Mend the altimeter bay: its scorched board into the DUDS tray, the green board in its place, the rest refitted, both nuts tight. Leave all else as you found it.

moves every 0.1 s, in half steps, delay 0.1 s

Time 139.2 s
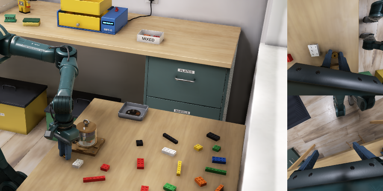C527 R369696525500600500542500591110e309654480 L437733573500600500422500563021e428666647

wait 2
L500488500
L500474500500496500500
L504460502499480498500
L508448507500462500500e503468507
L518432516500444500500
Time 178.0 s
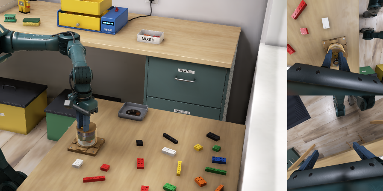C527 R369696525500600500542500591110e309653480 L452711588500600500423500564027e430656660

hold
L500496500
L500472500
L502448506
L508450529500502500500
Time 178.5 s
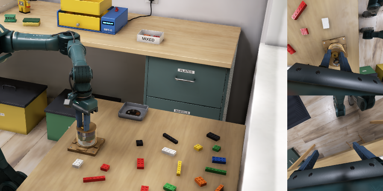C527 R369696525500600500542500591110e309653480 L452708588500600500424500565027e430654661

L515470557500506500503
L521500583500510500500e495494571
L524526596500512500500
L523552595501512502500
L520572582501512502500
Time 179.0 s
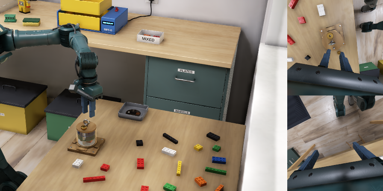C527 R369696525500600500542500591110e309654480 L457706607500600499429501570030e428654679

L515588560500514500500
L509594539500512500500
L504580520500510500500
L502556506500508500500
L499528498500506500500
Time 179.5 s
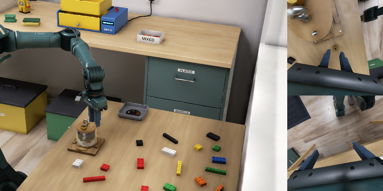C527 R369696525500600500542500591110e309654480 L460727619500600500436500577030e426663686

L499510498
hold
hold
L502512499
L502522499
L500520500
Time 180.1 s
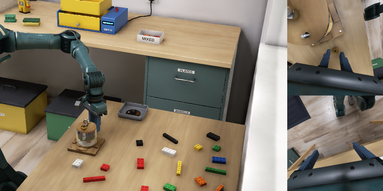C527 R369696525500600500542500591110e309654480 L460731618500600500438500578030e426665685

L500512500
hold
hold
L500498500500500500470
hold
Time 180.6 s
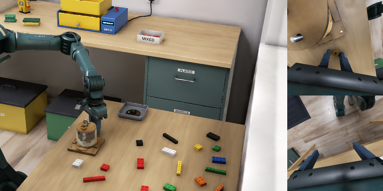C527 R369696525500600500542500591110e309654480 L460734618500600500438500578030e426665685

hold
L500500500
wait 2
L500488500
L500476500500496500500
L500466500500482500500
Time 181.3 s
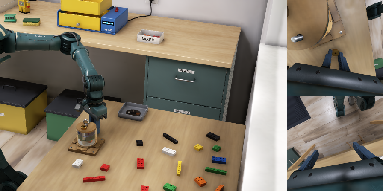C527 R369696525500600500542500591110e309654480 L460732618500600500438500578021e426664685

L499460498500464500500
L498446491500448500500
L497434484502438499500e504470492
L494430477502432499500e505464483
L493432469500426500500
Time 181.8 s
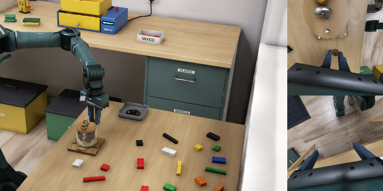C527 R369696524500600500542500591110e309653480 L459716615500600500409500540021e426658684

L490436462500424500500
L488440456500424500500
L488450453500428500500
L490466456500432500500
L492486465499442498500
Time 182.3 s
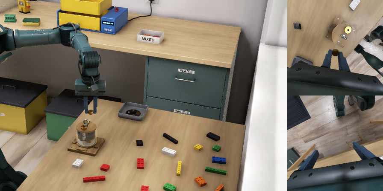C527 R369696525500600500542500591110e309654480 L456703605500600500402500481021e428652674

L494500477499454498500
L496506488500474500500
L499504496500490500500
hold
hold
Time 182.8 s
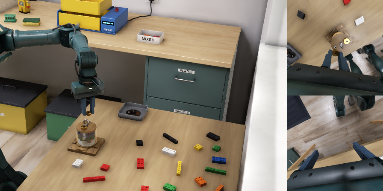C527 R369696525500600500542500591110e309653480 L455702601500600500411500454021e429652672

L501508502
L501516502
L500526500
L500530500
L500524500
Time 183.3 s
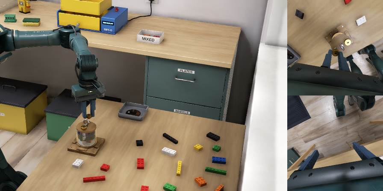C527 R369696525500600500542500591110e309654480 L455707601500600500411500455021e429654672

L500516500
L500512500
L500512500
hold
L500502500
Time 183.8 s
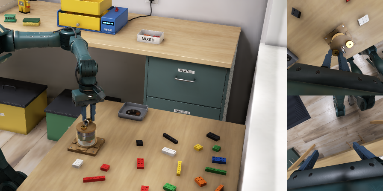C527 R369696525500600500542500591110e309653480 L455710601500600500411500455021e429656672

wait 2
L501500502500546500500
L503500500500590500500e500494497
L503500500500610500500
L504500499500610500500
L504500499501612502500
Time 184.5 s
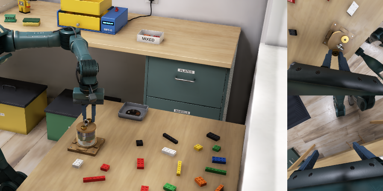C527 R369696525500600500542500591110e309654480 L456710601500600500401500515021e429655672

L503500497501612502500
L503500497500612500500
L502500496500604500500
L500498497500566500500
L500500500500518500510
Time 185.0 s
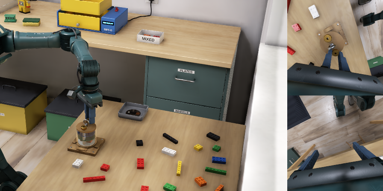C527 R369696525500600500542500591110e309654480 L457710601500600500455500589021e429656671

L498500501500456500504
L498500504500406500500
L497500503500382500500e500494503
L495500504500378500500
L496500501500378500500
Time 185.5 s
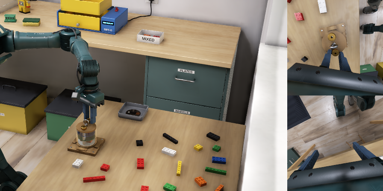C527 R369696525500600500542500591110e309653480 L456710601500600500411500546025e429656672

L496500501500376500500
L496500498499376498500
L494500499499386498500e500490500
L497500500500428500500
L500498500500480500475
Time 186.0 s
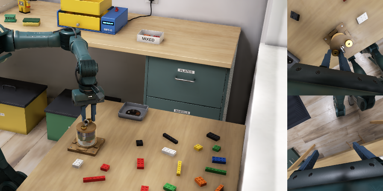C527 R369696525500600500542500591110e309654480 L455711601500600500416500446025e429655672

L503500500500544500500
L503500500500594500500
L504500502500618500500
L504500499501622502500
L504502499501622502500
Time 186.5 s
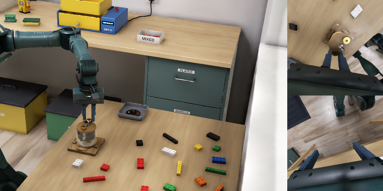C527 R369696525500600500542500591110e309654480 L456710601500600500401500516021e429655672

L503502497500622500500
L503502497500624500500
L502502496501616502500
L500502497501574502500
L500502500500520500510
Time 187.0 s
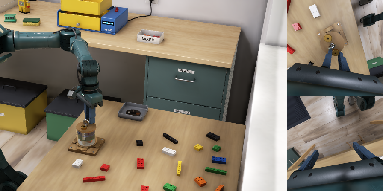C527 R369696525500600500542500591110e309654480 L457710601500600500455500589021e429656671

L498502501500456500504
L497500503500406500500e500490500
L497498503500382500500
L497498503500378500500
L497500503500376500500
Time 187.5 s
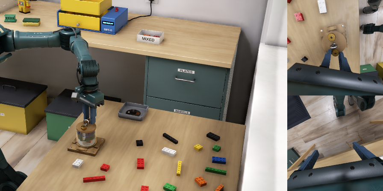C527 R369696525500600500542500591110e309654480 L456710601500600500411500546025e429655672

L496500501500376500500
L494500499499378498500
L496500498499386498500
L499500498500428500500
L500500500500480500475
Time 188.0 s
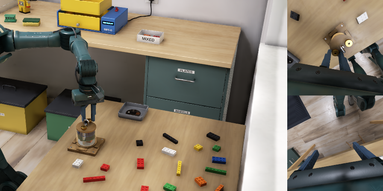C527 R369696525500600500542500591110e309654480 L455711601500600500416500445025e429656672

L501500502500544500500
L504500502500594500500
L504500502501618502500e500496497
L506500501501622502500
L504500499500622500500
